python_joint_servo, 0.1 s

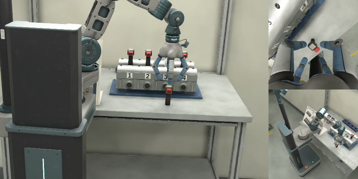R joints 17 53 16 106 0 59 107, 344 -395 133, 0 0 -100, -100 -6 0, 66, tips 0 -42 158, 43 0 157, 0 42 157, -42 0 157. Torso joints 579. Base. Camera -1333 -370 660, 94 7 -33, 9 -100 4
arm.servo_j([0.296, 0.934, 0.276, 1.842, -0.007, 1.026, 1.861])
arm.gripper.move(0.066)
arm.move_thumb(0.000, -0.042, 0.158)
arm.move_index(0.043, 0.000, 0.157)
arm.move_middle(0.000, 0.042, 0.157)
arm.move_ring(-0.042, 0.000, 0.157)
torso.move(0.579)
base.move(0.000, 0.000, 0.000)

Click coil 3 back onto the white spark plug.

arm.servo_j([0.293, 0.940, 0.272, 1.856, 0.002, 1.009, 1.841])
arm.move_thumb(0.000, -0.042, 0.157)
arm.move_index(0.042, 0.000, 0.157)
arm.move_ring(-0.043, 0.000, 0.157)
